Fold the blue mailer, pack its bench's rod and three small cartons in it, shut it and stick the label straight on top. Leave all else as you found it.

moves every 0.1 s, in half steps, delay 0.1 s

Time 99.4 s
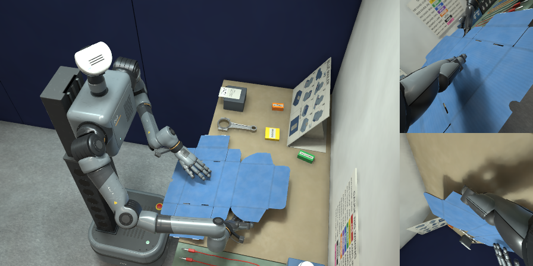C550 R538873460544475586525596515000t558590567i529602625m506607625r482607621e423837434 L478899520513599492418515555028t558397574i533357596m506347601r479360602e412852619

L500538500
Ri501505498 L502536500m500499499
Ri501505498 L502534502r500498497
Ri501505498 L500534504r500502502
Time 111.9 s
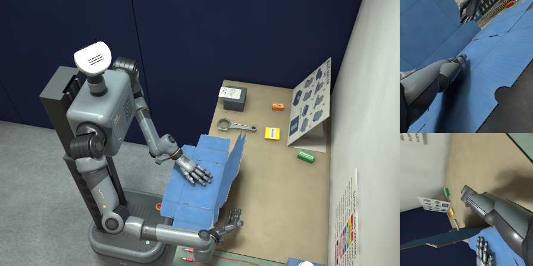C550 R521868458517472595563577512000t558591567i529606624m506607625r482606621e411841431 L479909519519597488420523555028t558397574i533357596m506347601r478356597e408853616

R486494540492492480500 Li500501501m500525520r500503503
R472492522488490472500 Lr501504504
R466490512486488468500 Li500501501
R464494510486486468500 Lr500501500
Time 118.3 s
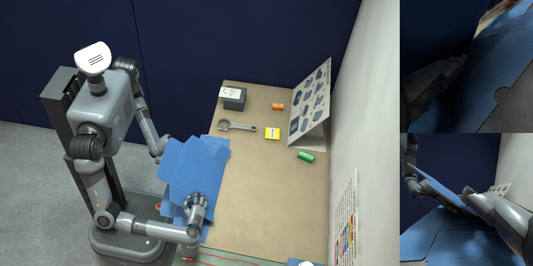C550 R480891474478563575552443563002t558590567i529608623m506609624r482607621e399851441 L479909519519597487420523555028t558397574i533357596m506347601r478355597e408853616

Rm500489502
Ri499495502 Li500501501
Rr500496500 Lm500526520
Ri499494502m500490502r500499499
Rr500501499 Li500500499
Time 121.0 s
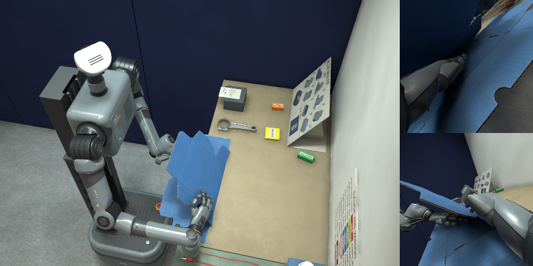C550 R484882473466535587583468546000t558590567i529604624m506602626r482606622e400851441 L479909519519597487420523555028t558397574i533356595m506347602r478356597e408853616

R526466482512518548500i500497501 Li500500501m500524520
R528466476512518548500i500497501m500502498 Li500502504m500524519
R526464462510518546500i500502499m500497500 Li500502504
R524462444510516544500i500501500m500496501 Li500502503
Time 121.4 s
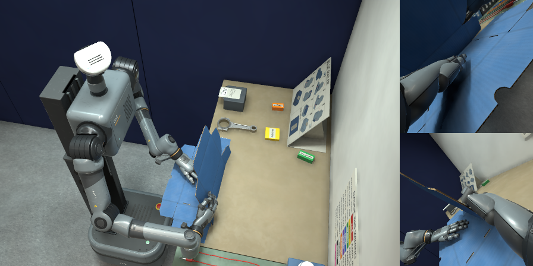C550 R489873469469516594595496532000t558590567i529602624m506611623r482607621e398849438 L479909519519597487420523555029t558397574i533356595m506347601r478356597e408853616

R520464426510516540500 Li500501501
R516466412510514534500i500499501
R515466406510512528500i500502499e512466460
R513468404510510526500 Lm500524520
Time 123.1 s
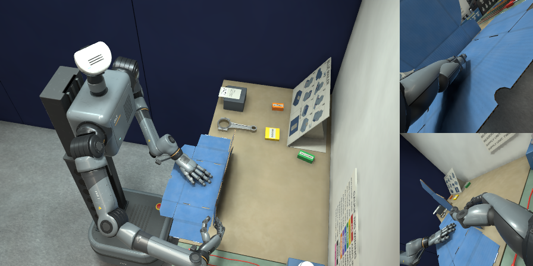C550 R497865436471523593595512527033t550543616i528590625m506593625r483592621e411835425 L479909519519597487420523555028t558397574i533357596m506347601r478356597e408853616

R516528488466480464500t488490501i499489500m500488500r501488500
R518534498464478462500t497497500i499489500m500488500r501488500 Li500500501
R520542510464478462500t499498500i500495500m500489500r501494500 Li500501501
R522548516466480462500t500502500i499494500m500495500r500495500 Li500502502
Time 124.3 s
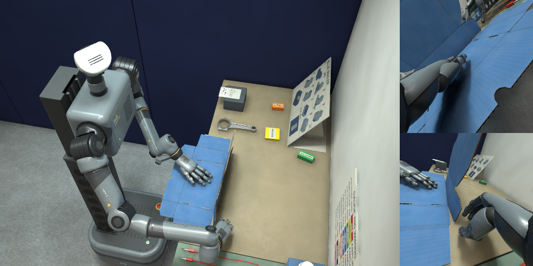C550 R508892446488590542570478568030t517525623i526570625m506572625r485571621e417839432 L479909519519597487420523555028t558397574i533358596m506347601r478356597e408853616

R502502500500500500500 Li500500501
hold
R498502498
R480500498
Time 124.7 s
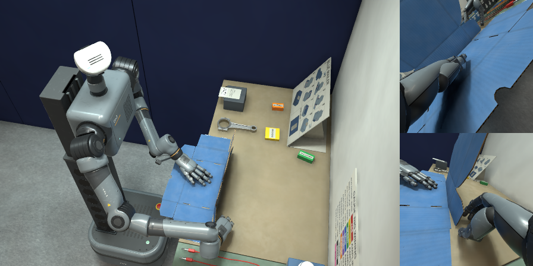C550 R509893448488590542570478568031t516523624i526570625m506571625r485571621e416839432 L479909519519597487420523555028t558397574i533357596m506347601r478356597e408853616

R462498500
R452498502
R452498504
R454498514500498496500
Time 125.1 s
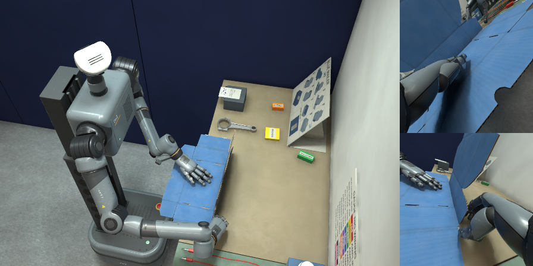C550 R501892449488590542570478568032t516523623i526571625m506571625r485571621e408841430 L479909519519597487420523555028t558397574i533357596m506347601r478356597e408853616

R458498524500500490500
R468498528498502482500
R478498530498500472500i500499499
R486498532498500466500
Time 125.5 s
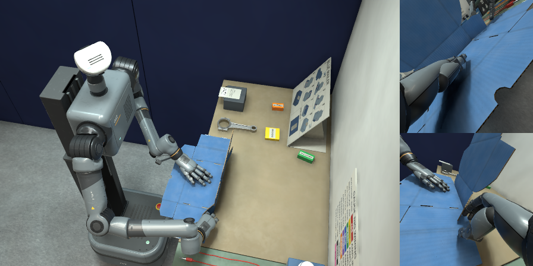C550 R492891453496591541568473568032t516523623i526571625m506571625r485571621e394845431 L479909519519597487420523555028t558397574i533357596m506347601r478356597e408853616

R490498534498500464500
R490498540500500466500i500501500
R488500548500500470500i500502500
R484502558500500478500
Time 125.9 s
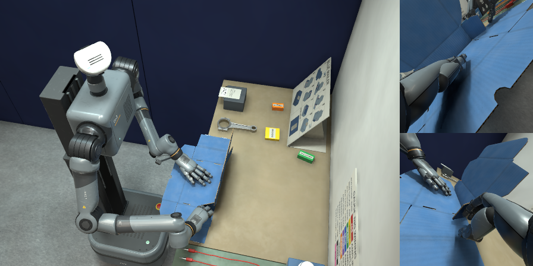C550 R490890460520590540559457568031t517523623i526569624m506571625r485571621e382849436 L479909519519597487420523555028t558397574i533357596m506347601r478356597e408853616

R484502566500500486500
R496500570500500492500i500502501
R514498568i500501501
R534498560
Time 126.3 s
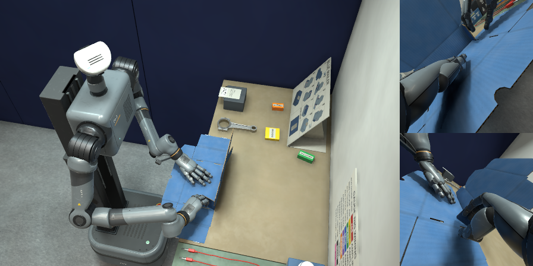C550 R487890474531586539553450568031t517523623i526571624m506570625r485571621e375852443 L479909519519597487420523555028t558397574i533357596m506347601r478356597e408853616

R550500548i500499500
R550508530 Li500501501
R542512516
R526508506
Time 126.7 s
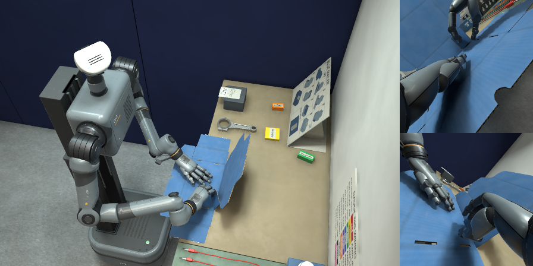C550 R496890484531586540553450568032t517523623i526571625m506571625r485570621e382854446 L479909519519597487420523555028t558397574i533357596m506347601r478356597e408853616

hold
hold
hold
Rr500501500
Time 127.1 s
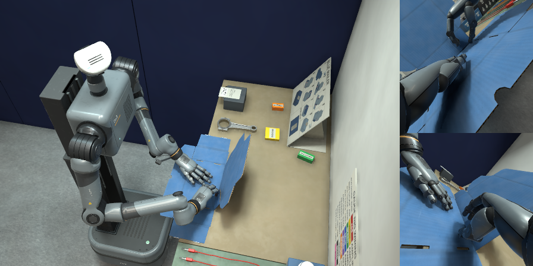C550 R499890485531586540553450568032t517523623i526571625m506571625r485570621e385854446 L479909519519597487420523555028t558397574i533357596m506347601r478356597e408853616

hold
R506504498
hold
hold
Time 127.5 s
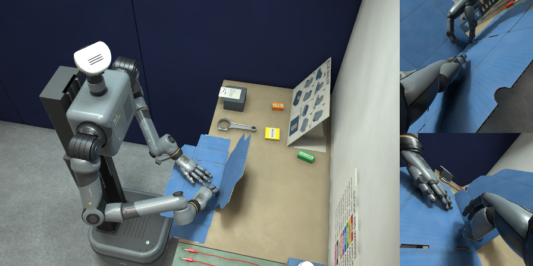C550 R499891485531586540553450568032t517523623i526571625m506571625r485571621e386854446 L479909519519597487420523555028t558397574i533357596m506347601r478356597e408853616

hold
Lm500524519
Rr500501501
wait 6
Rr500501500
Lm500524520
hold
hold
hold
hold
hold
R474492472
R450482442
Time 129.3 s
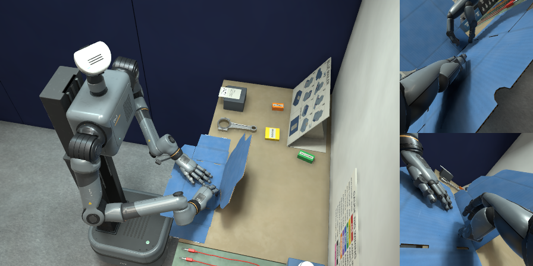C550 R498890485531586540553449568032t517523623i526571625m506571625r485571621e386854447 L479909519519597487420523555028t558397574i533357596m506347601r478355597e408853616

R462486418 Lr500501501
R493492406 Lm500525521
R509496396502500500500
R509494392504500498500r500499500
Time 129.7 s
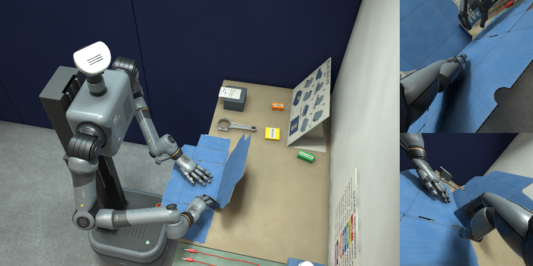C550 R492887467532586539553449568032t517523623i526571625m506571625r485572621e379851441 L479909519519597488420523555028t558397574i533357596m506347601r478356597e409853616

R505488392508500496500
R511484398508498494500
R548480422506496496500
R586474448502494500500
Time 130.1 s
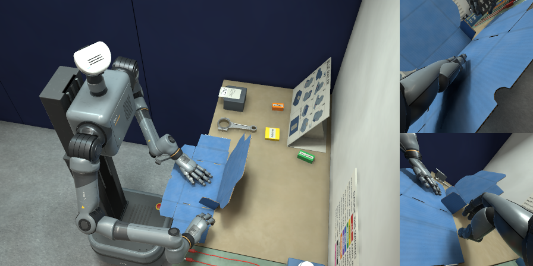C550 R494884444534583544551444566032t517523623i526571625m506571625r485571621e385848435 L479909519519597488420523555028t558397574i533357596m506347601r478356597e408853616

R606472465500494500500
R606474473500494500500
R596476495500488500500
R584478524498480502500
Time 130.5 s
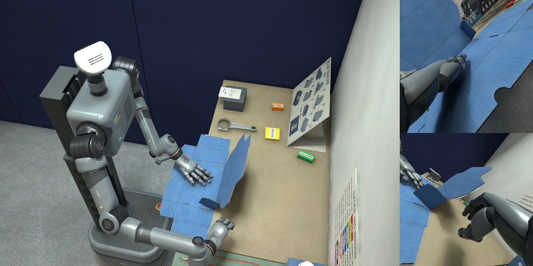C550 R516878437532582547546443568032t517523623i526571625m506571625r485571621e409841431 L479909519519597487420523555028t558397574i533357596m506347601r478356597e408853616

R560486562498474502500
R532492586498470500500
R488492572498474500500 Lr500500501
R454486542500480500500
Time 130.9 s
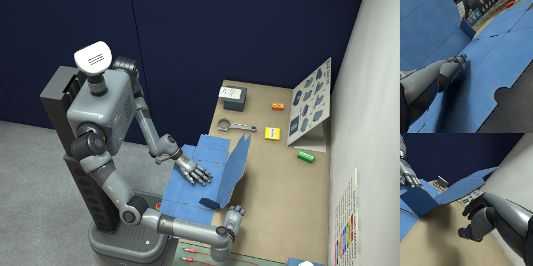C550 R525875452522583552532444576032t517523623i526571625m506571625r485571621e429833435 L479909519519597487420523555028t558397574i533357596m506347601r478356597e408853616

R438486522500484500500
R440486516500488500500 Lm499526521
R452490514
R466496510
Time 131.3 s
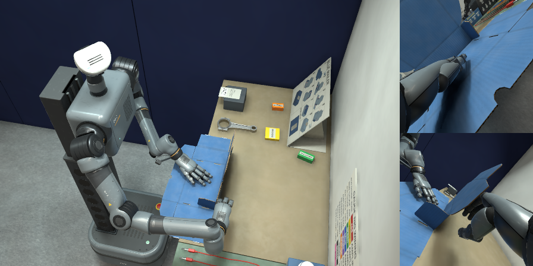C550 R512872457516583553524445580032t517523623i526571625m506571625r485571621e419839434 L479909519519597487420523555028t558397574i533357596m506347601r478355597e408853616

R486498498
R504498482502502500500 L498524506r500501500
R514498452502506500500 L500518504
R512500424500510502500e510474476 L502512504
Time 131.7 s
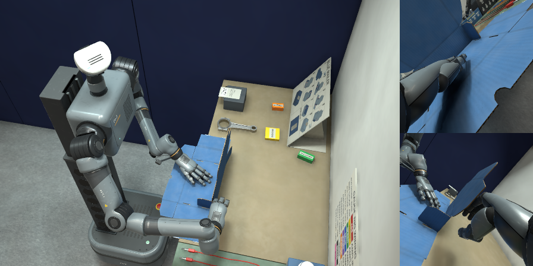C550 R509871455517583553524444579032t517523623i526571625m506571625r485571621e414841433 L479909519519597488420523555028t558397574i533358597m506347602r478356598e408853616

R493498408500512502500 L502506502r500499498
R466496410500510500500 L502502502i500499500m499523517r500498496
R432494456500506500500 L502488504m499522516
R408492507 L498470506m499521515
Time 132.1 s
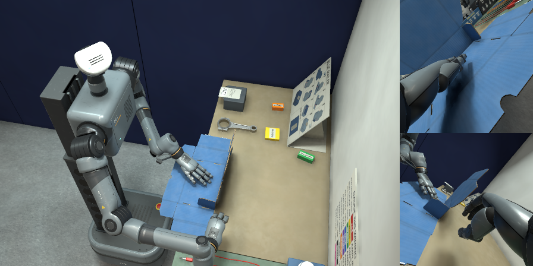C550 R505870437521583552531444577032t517523623i526571625m506571625r485571621e413837427 L480907518517598489419521555024t558397574i533357597m506354609r478359601e410853616

R396494537 L492446518m499517512e520488524
R400492539500500500500 L486424530i500500499m499511507
R438494528 L484408538m500492495
R478498510 L482412538i500500499m500482487
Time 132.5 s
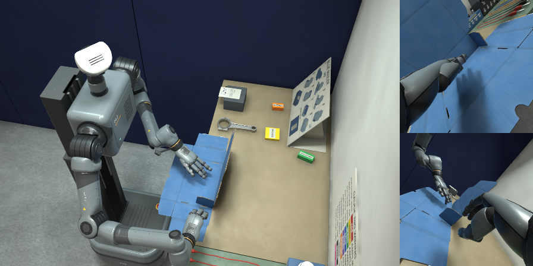C550 R485868443521583551532445577032t517523623i526571625m506571625r485571621e389842427 L478893523514599491418517555015t558397574i533357597m506373622r478359601e412851620

R500502502 L490444522m500481486
L498482508m500487489
Lm500490491
Lm500493493
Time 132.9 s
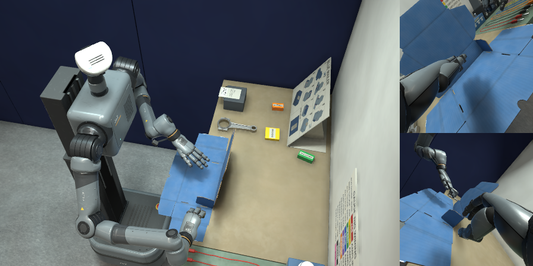C550 R484868444521583552531444577032t517523623i526571625m506571625r485571621e387842428 L476884527513599491418516555025t558397574i533357596m506353607r478359601e411848626

hold
hold
R500500500 Lm500500499
R498500500 Lm500498497
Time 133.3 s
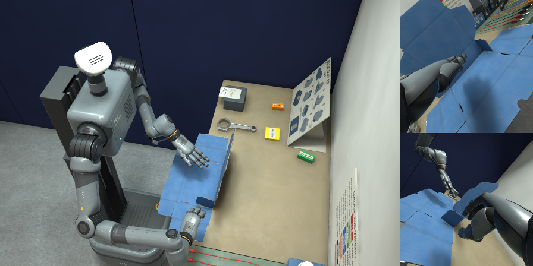C550 R484868444521583552531444577032t517523623i526571625m506571625r485571621e387842428 L476884527513599491418516555027t558397574i533357596m506349604r478359601e411848626

Lm500501500
Lm500501500
hold
Lm500495494
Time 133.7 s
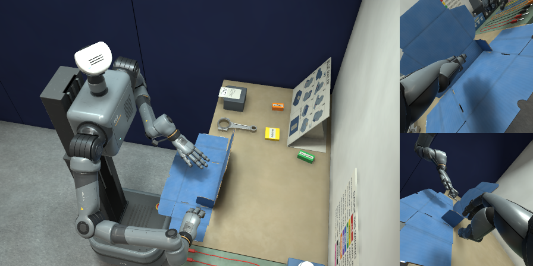C550 R483868444521583552531444577032t517523623i526571625m506571625r485571621e386842428 L476884527513599491418516555025t558397574i533357596m506353608r478358601e411848626

Lt503502501i500501502m500496495
Lt518518511i499508510m500499498r500499498
Lt522546529i498517517m500516510r501505505
Lt502575544i496532524m500532515r502520515
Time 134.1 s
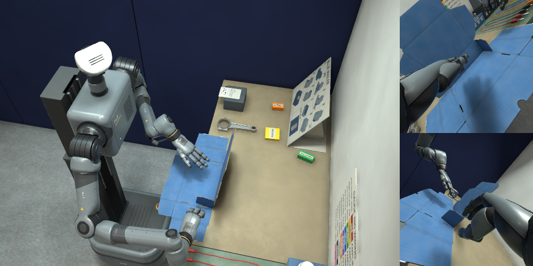C550 R483868444521583552531444577032t517523623i526571625m506571625r485571621e386842428 L476884527513599491418516555035t573412583i532364604m506355611r479361603e411848626

Lt460591541i497526517m500536513r503525516
Lt439577523i498517510m500523507r503526512
Lt455546506i499509504m500512502
Lt475521497
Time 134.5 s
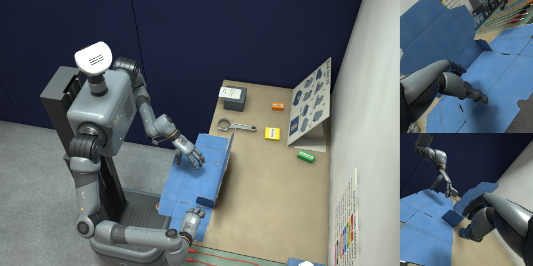C550 R483868444521583552531444577032t517523623i526571625m506571625r485571621e386842428 L476884527513599491418516555093t533500625i529391622m506390624r482389620e411848626

Lt490508497
R500500520492498502500 L492498500494504494500t494495500i499506502m500506500r501506500
R502500554478496506500 L474498502486510484500t497487501i499511501m500511500r501511500
R504500578468494510500 L460498506478514478500t499486501i499511501m500512500r501512500
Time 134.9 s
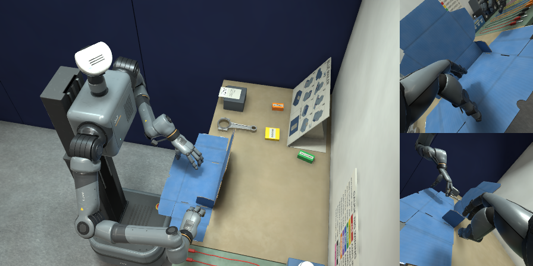C550 R484868446519585548531448579032t517523623i526571625m506571625r485571621e386842428 L475883526516598488420520557096t517509622i529396624m506396624r482396621e410847626

R502500586466494512500 L456498506474516476500t500491501i499511500m500512500r501512500
R504500586466494512500 L456498504474518474500i499511499m500512500r501512500
R504502584466492512500 L458500502476518474500t500497499i499512500m500512500r501512500
R504502582468492510500 L456502500476518476500t500499498i499512500m500512500r501512500
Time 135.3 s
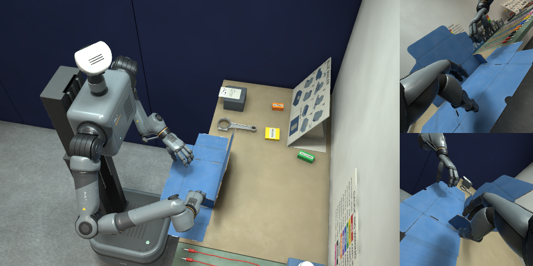C550 R484869464510596526530473591032t517523623i526571625m506571625r485571621e387841426 L466882527531590468433544560068t517496625i527412625m506411624r484412621e393839632

R504502584468494510500 L454504502476518476500t500493499i499506500m500505500r500505500
R504504584466494510500 L454508506478518476500t500490500i500504500m500505500r500504500
R504508584466492510500 L456510508476518476500t500497500i500502500m500501500r500502500
R506526572474494508500 L466522506478514480500t500489499i499508499m500505499
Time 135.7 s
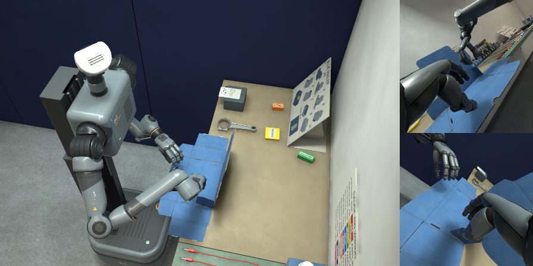C550 R484870481501600501527499596032t517523623i526571625m506571625r485571621e398840425 L457882527541576449451565558052t517489624i527421625m506420624r484420621e361833612

R506552552484496506500 L478550508486508486500t499498500i500501500m500501500e494508464
R504568530492498502500 L488570506492504492500t500494500i500503500m500502500e518524490
R500574514 L492578504t500501500i500496500m500499500e528530502
R500570506500500500500 L504566496i500498500m500499500e530532498
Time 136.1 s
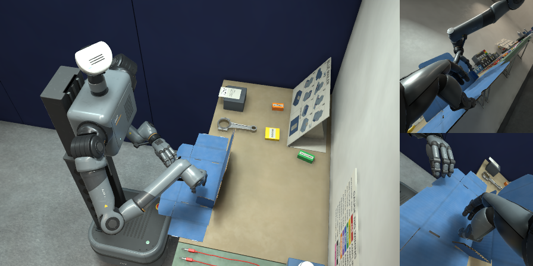C550 R485881491497599490524511596032t517523623i526571625m506571625r485571621e406841430 L452893528544566440461575554044t517484624i526424624m506422624r485421621e358834602

R500562504 L526540488t500501500e534534498
R502548504 L540520480e540532506
R500534502 L544508478e540530510
R500522500 L534502484
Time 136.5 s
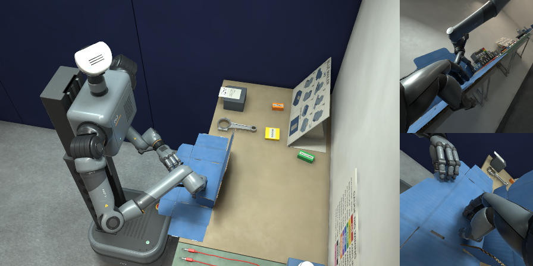C550 R485894492497599490524511597032t517523623i526571625m506571625r485571621e405844433 L458901524544567440461575554047t517485624i526422624m506421624r485421621e365841603

R500518500 L516500492
R498520496
hold
Ri500503501
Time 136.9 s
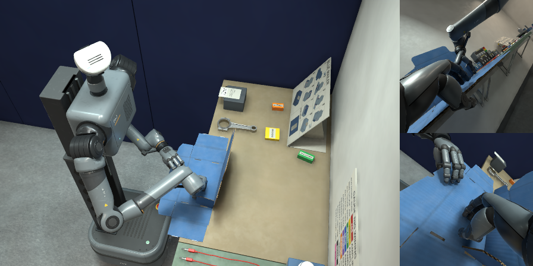C550 R485895493498600491524509597030t517523623i525568624m506569624r485571621e405845433 L461901523544567440461575554046t517485624i526422624m506421624r485421621e369844603

Ri500504501m500502501
hold
Ri500505502m500503501
Ri500506502
hold
Ri501507502m500503501
hold
Ri501507502m500503501
Ri501508502
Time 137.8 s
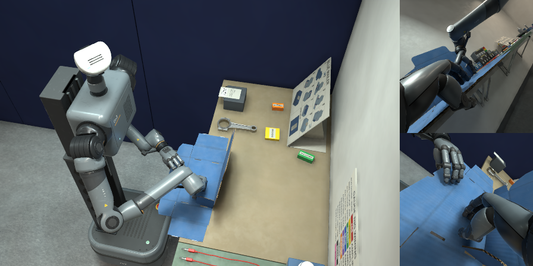C550 R485895492498600492524509597031t517523623i526569624m506571624r485571621e404845433 L461901523544567440461574554047t517485624i526422624m506421624r485421621e369844603

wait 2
R500520496i501509502 L506498498
R506520494 L512476496502498504500
R510520492m500502501 L518454494508494506500
R516520492i501510501 L520450492514488512500
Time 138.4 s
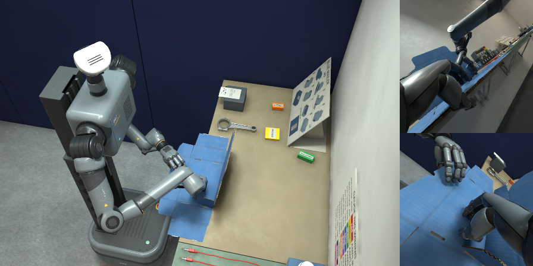C550 R486895492498600492524509597031t517523623i526569625m506571625r485571621e405845433 L462898523544568441459573554047t517486624i526422624m506421624r485421621e369843604

R516520492i501510501 L520454490520480516500
R510520492 L522456488522478520500
L528458488522478522500t500495500
L536462488520476522500
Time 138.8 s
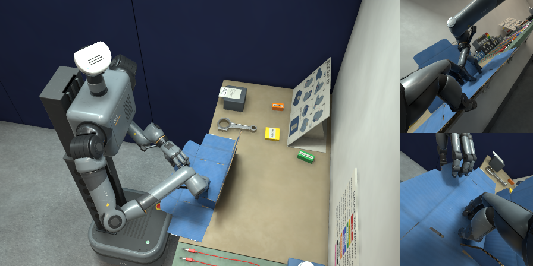C550 R488895492498600492524508597032t517523623i526571624m506572625r485571621e407844434 L466889522541581458443559557051t517490624i526422624m506421624r485421621e368841608

L542466490520476522500t500492499
Ri501508502m500501501 L544474488520478524500
L548480486520478524500t500491499
Rm500500501 L552486486518478526500t500491499
